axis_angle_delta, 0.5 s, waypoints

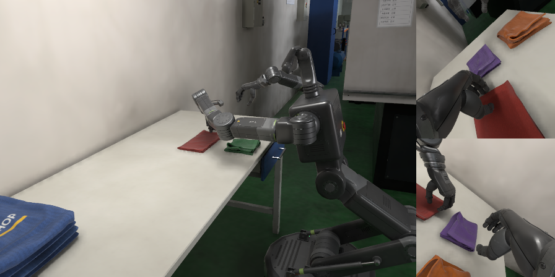R 497 -310 952, 31 1 -95, 95 1 31, 44, tips 15 18 124, 21 77 125, 4 77 125, -13 77 121, -28 79 109. L 607 -124 836, 0 1 -100, 1 100 1, 30, tips 15 -24 124, 21 -69 125, 4 -69 125, -13 -70 122, -28 -72 109. Base. Camera -117 1490 1405, 40 -85 -33, -91 -41 -3

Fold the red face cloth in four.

right position: 0.0 0.0 0.0; rotation: -0.32 0.94 -0.14 0.1; gripper: 4.4; thumb: 0.0 0.0 0.0; index: 0.0 0.0 0.0; middle: 0.0 0.0 0.0; ring: 0.0 0.0 0.0; little: 0.0 0.0 0.0
left position: 0.2 -0.2 -1.7; rotation: -0.31 0.05 0.95 1.6; gripper: 3.0; thumb: 0.0 -0.1 0.0; index: 0.0 0.0 0.0; middle: 0.0 0.0 0.0; ring: 0.0 0.0 0.0; little: 0.0 0.0 0.0
base: 0.0 0.0 0.0
